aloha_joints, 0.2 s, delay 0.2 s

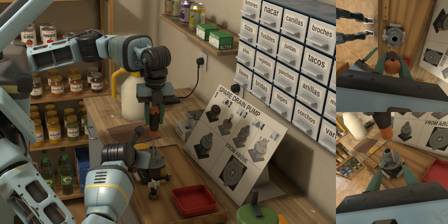R joints 40 43 -46 129 -138 54 16, 426 -75 156, 55 65 -53, 76 -65 0, 55. L joints 109 3 -90 70 -79 95 -29, 474 -32 269, -1 0 -100, 99 -12 -1, 33. Torso joints 518. Base. Camera 79 -1225 877, 32 85 -42, 94 -33 3
[1.904, 0.046, -1.576, 1.214, -1.374, 1.652, -0.515, 0.30, 0.689, 0.745, -0.806, 2.250, -2.411, 0.949, 0.284, 0.50, 0.518, 0.000, 0.000, 0.000]

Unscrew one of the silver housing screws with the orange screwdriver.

[1.931, 0.047, -1.621, 1.228, -1.328, 1.622, 0.424, 0.00, 0.690, 0.746, -0.805, 2.250, -2.410, 0.949, 0.284, 0.50, 0.518, 0.000, 0.000, 0.000]
